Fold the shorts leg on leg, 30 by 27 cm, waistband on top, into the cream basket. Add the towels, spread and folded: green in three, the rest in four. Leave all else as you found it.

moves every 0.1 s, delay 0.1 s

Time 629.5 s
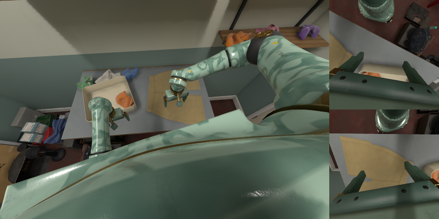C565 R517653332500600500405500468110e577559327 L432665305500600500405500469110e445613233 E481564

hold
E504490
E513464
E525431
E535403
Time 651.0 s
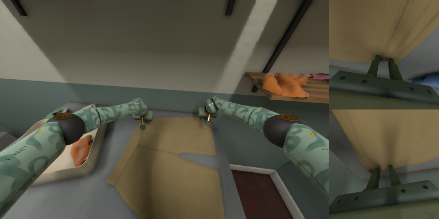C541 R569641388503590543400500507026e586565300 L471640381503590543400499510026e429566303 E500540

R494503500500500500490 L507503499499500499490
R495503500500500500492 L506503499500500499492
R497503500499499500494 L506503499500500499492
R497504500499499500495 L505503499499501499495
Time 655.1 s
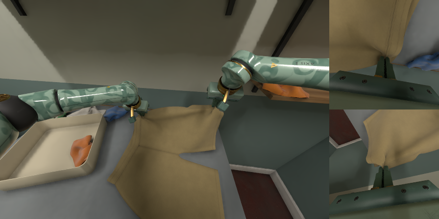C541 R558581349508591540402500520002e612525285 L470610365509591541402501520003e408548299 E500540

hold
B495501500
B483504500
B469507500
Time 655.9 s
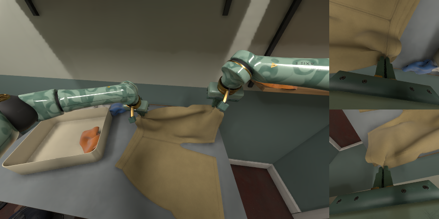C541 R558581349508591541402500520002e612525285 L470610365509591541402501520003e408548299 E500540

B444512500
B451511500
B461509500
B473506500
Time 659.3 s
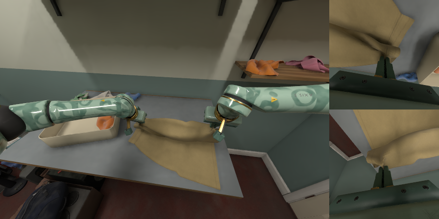C541 R554596330510591541403500524002e615531284 L468617357512588546403501524003e401553295 E500540

R496518480500501500500 L498507492502502500500
R496517480500502500500 L498507491502502500500
R496518480 L498508491502502500500
R496518481500501499500 L498508492503501500500
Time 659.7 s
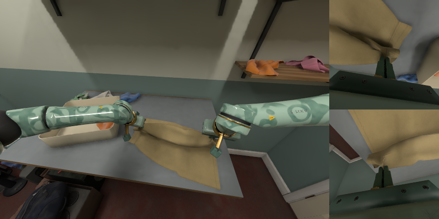C541 R552603323511591541404499527002e614534285 L467620353513587547404500527003e398555293 E500540

R496518481500502500500 L498507492503501499500
R496519481500502500500 L498507492503501499500
R496519480500502500500 L498506493503501499500
R496519481 L498507493503502499500
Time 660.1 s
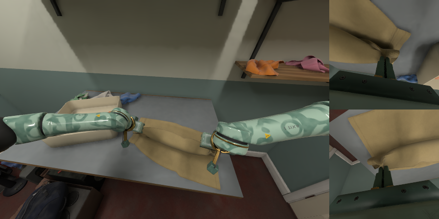C541 R550613314512591541404500529002e612539288 L467624350515584551404500528003e396558290 E500540

R496519482500501500500 L498507492504502499500
R496520481500502500500 L498507492504501499500
R496520481e483501512 L498507493503501499500
R497520483500502500500e473487517 L499508493503501499500
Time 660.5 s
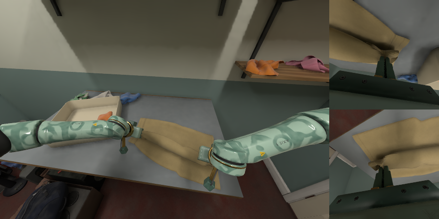C541 R549622305513591540405499532002e609544291 L466628347518581555405500530003e393561287 E500540

R497519483e465478520 L498509492503501499500
R497519483499501499500e455477521 L497509491504502499500
R498519485499501499500e448479519 L498510491504502499500
R499515488e457483514 L499509493503501499500
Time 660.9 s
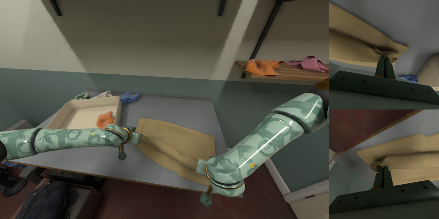C541 R547631298514590540406500533002e593537299 L465632343521578559406500533003e391565284 E500540

R500509492499501500500e471491507 L499506496502501500500
R500504496e487496503 L499502498
hold
hold
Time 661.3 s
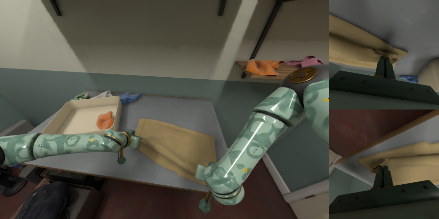C541 R547634296514591540406500534002e580532303 L465634341522577560406500534003e390567282 E500540

hold
R500500499500500500540 L500499500501500500540
R500500499500500500540 L500499500501500500540
R501499499500500500539 L500500499500500500536
R500499500
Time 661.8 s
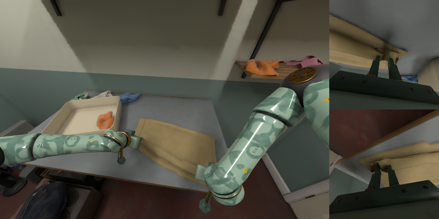C541 R547634296514591540406500534035e580533303 L465634342522576561406499534039e389567282 E500540

hold
hold
R500499499 L500498500
R501495498499500500500 L500494499498500500500
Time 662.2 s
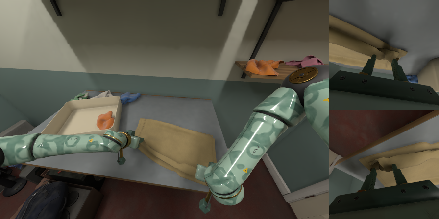C541 R547634296514591540406500534045e580532303 L465634341522577561406500534044e389567282 E500540

R501490498498500501500 L499489499496500501500
R501482498496500502500 L500482498494500502500e501480508
R501476499494501502500 L500476498491500503500
R500474501493501502500e528478484 L501474498489500504500e502485506
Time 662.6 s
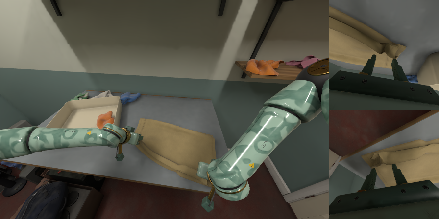C541 R547628295513593535406500534045e584528301 L465628341520581555406500534044e389562284 E500540

R500475503492500503500e534485482 L501474499488500504500e508475511
R501476506492500503500e535490480 L501476501487500504500
R502477508493500503500e530493481 L502476504488500505500
R502482507495500502500e524496485 L502482504491500504500
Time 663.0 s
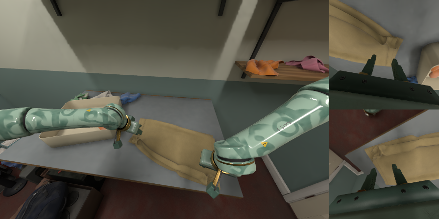C541 R547618297509597525406500534045e597520294 L465617341515591540406500534044e392552288 E500540

R501488505496500501500e514500491 L501487503494500502500
R500494502 L500494500
L500496500499500500500
L500500499
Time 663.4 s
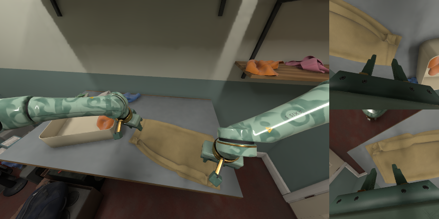C541 R548614299507598520406500534045e604520289 L465613343512594533406500534044e395547291 E500540

hold
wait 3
R500500499 L499500499
hold
hold
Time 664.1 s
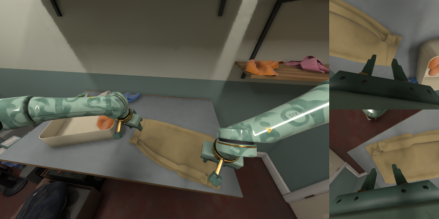C541 R548614299508598520406500534045e604520289 L465613343512594533406500534044e395547291 E500540

hold
R494502500499501501540 L505502495498503502540
R487505501497501502540 L510506490495506503540
R481510502495501502540 L514511486492509504540
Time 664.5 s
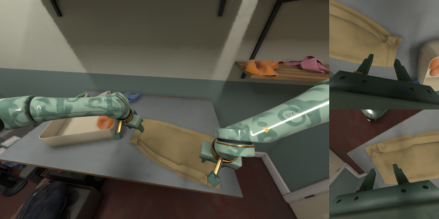C541 R546615299507598519406500535065e603521290 L466614341511595530407499536074e396547292 E500540

R479514501494501503529 L515516483491511505525
R480517501494501503500 L514518484490512506500
R483520500494501503500 L512519486490512506500
R486522500494501503500 L510521489490512506500
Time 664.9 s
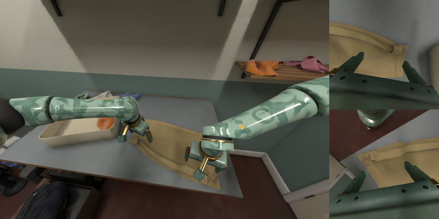C541 R537621300504599509407500536110e597526296 L472621335507599515414498552109e403548296 E500540

R490523500494501503500 L506523491490511506500
R494525499495501503500 L503525494492509504500
R498526499497501502500 L501525496495506503500
R500522499 L500520498498503502500
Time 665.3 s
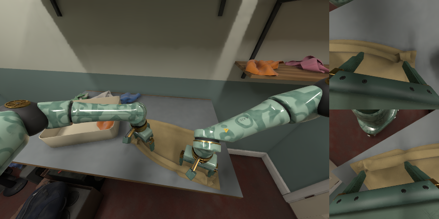C541 R534632299500600501407500538110e593536299 L474632331501600501423500564109e411553300 E500540

R500515500 L500514499
R500507500 L500507499
R500502499 L500502500
R500500499
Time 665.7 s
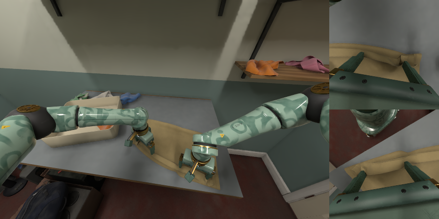C541 R534638300500600501408500538110e593541300 L475637331500600500424500565109e414557300 E500540

hold
R500500500 L500500499
R500504500499500500500 L500503499
R500508500 L500507500
R500506500 L500506500
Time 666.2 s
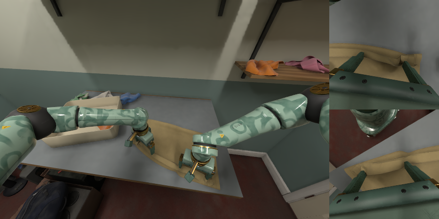C541 R534639300500600500408500538110e592542300 L475638331500600500424500565109e414558300 E500540

hold
L500499499500500499500
hold
L500500500
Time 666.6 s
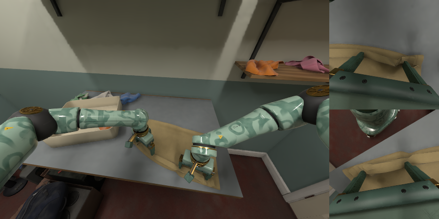C541 R534640300500600500408500538110e592543300 L475639331500600500424500565109e414559300 E500540

hold
hold
L500500500
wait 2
L500501499
hold
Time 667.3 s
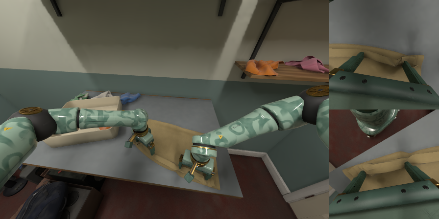C541 R534640300500600500408500538110e592543300 L475640331500600500424500565109e414559300 E500540

hold
R500501499 L500500500
hold
R500500499
hold
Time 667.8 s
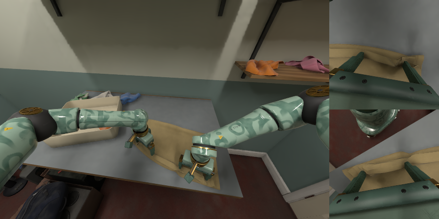C541 R534640299500600500408500538110e592543300 L474640331500600500424500565109e414559300 E500540

hold
R499500498 L499500498
R499500495 L498500496
R498500493 L496500494
R498500491 L495500492
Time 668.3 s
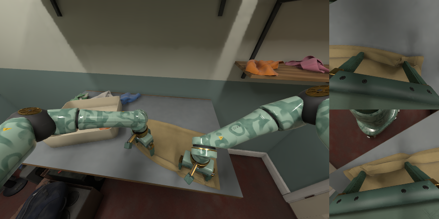C541 R533640298500600500408500538110e592543300 L474640330500600500424500565109e413559300 E500540

R498500491 L495500492
R498500490 L495500492
R498500490 L495500491
R498500491 L495500491
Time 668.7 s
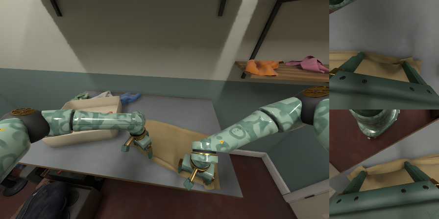C541 R532640295500600500408500538110e591543301 L472640327501600500424500565110e410559298 E500540

R498501490 L494501492
R498501490 L495500492
R497500491 L495500492
R497500491 L495500492
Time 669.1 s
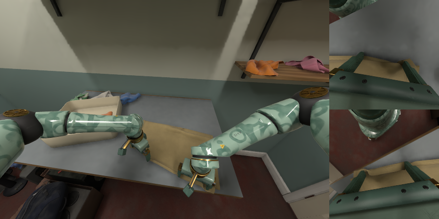C541 R532640290500600500408500538110e590544301 L470640323501600500424500565109e407559297 E500540

R498500493 L496500494
R499500495 L498500496
L499500498
hold
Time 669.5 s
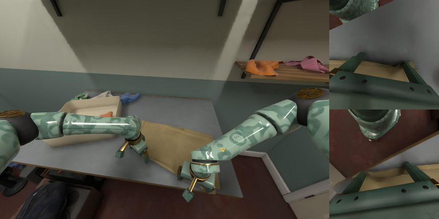C541 R531640288500600500408500538110e589545301 L468640321501600500424500565109e405559296 E500540

hold
R500488500 L500488499
R500476500 L500475499
R500467500500499500500 L499466500500498501500
R499463501 L496461501500494501500
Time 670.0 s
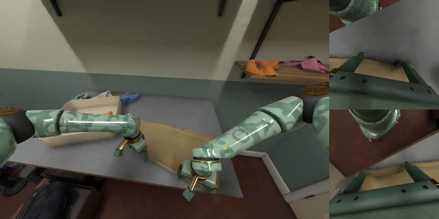C541 R531635288500600500408500538110e590541301 L468635321501600500424500565109e404555296 E500540

R499463505500498500500 L486460505499489500500
R499466508500497500500 L475461508499486500500
R498469511500497499500 L465465512500485500500
R498471513500497499500 L459470515500484500500
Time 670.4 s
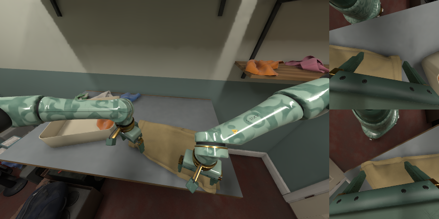C541 R530621290499600500407499535110e593530298 L464620323500600500417500556109e398544293 E500540

R498475513499497500500 L458479517499484500500
R498478512500497500500 L460488518499485501500
R499480511500497500500 L463495520500487501500
R499481510500497500500 L465498521500487501500
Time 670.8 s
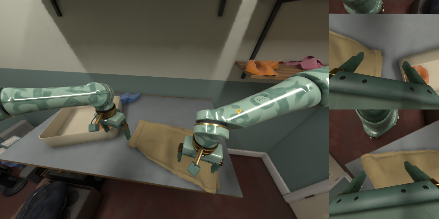C541 R530609296500600500405500530110e595522295 L444609331500600500405500532109e389539286 E500540

R499483509500498500500 L465499524500487500500
R498484508500498500500 L465500527500488500500
R497485508500497500500 L465500529500488501500
R497486508500497500500 L465500531501488501500
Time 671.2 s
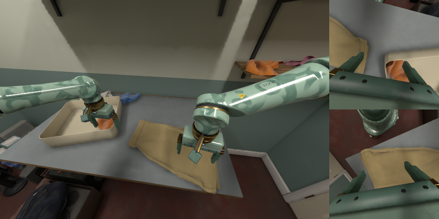C541 R529601300500600500404500527110e595518293 L429608341500600499401501514109e386540284 E500540

R498488508500498500500 L465500533501488501500
R498491507500498500500 L466499534501488501500
R498494505500498500500 L474499528501491500500
R499496503 L482500519501494500500
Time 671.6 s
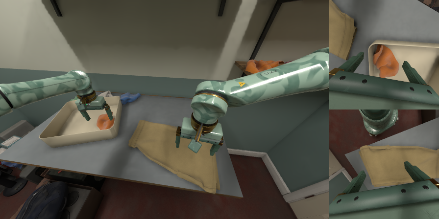C541 R528596303500600500403500523110e595515293 L414608355500600499400500495109e391542288 E500540

L491500509
hold
hold
hold
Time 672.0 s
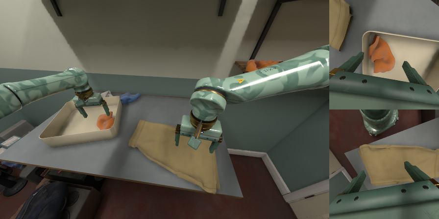C541 R528595304500600500402500522110e594515292 L409608360500600499401500490109e394543290 E500540

L501505504503500501460
L501512509506500501460
L501518513509500501460
L501522516511499501460
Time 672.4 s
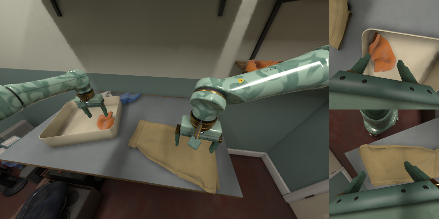C541 R528595304500600500402500522110e594515293 L409611362499600504401500490069e394545290 E500540

L501523517512499502460
L502523516512500502478
L502518512510500501500
L501511508507500500500e499502500
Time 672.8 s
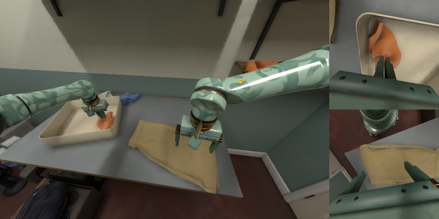C541 R528595304500600500402500522110e595515292 L409620369497598518401499489004e394550290 E500540

L500504504e499499500
hold
hold
hold
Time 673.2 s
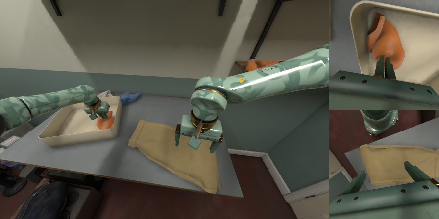C541 R528594304500600500402500522110e595515292 L410623372497597526401500489005e393550290 E500540

L500501499
R500500500 L500504500
L500505500
L500505499
L500505499
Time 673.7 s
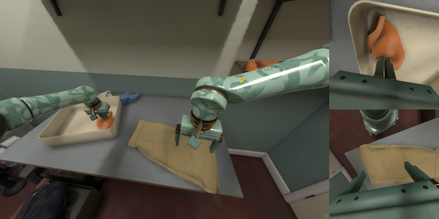C541 R528594304500600500402500522110e595515292 L410625372497597526401500489005e394551290 E500540

L500505499
L500505500
L500505500
L500505499
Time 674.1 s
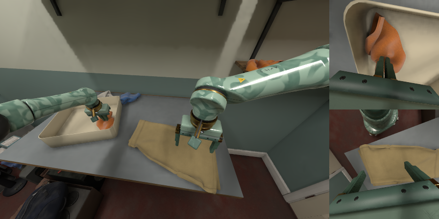C541 R528594304500600500402500522110e595515292 L410627372497597526401500489005e394552290 E500540

L500505499
L500505500
L501505500
L501505499
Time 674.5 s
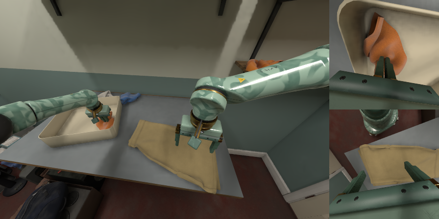C541 R528594304500600500402500522110e595515292 L410630372497597526401500489005e395554290 E500540

L500505499
L499505499
L500505500
L500505500
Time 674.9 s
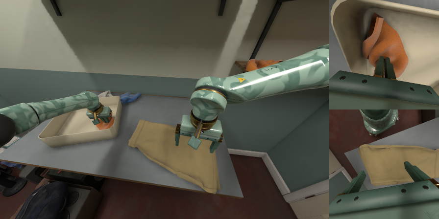C541 R528594304500600500402500522110e595515292 L410632371497597526401500489005e395555290 E500540

L500505499
L500505499
L500505499
L500503500
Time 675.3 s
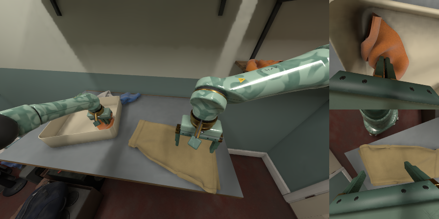C541 R528594304500600500402500522110e595515292 L410635371497597526401500489005e396557291 E500540

L500501500
hold
hold
L500499499500500500526
L500491499499500500500
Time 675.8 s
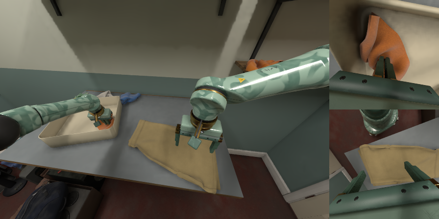C541 R528594304500600500402500522110e595515292 L410635371497597526401500489005e396557291 E500540

L500482498497500499500
L501475496495500499500
L502474494494500499500
L503480489492500499500
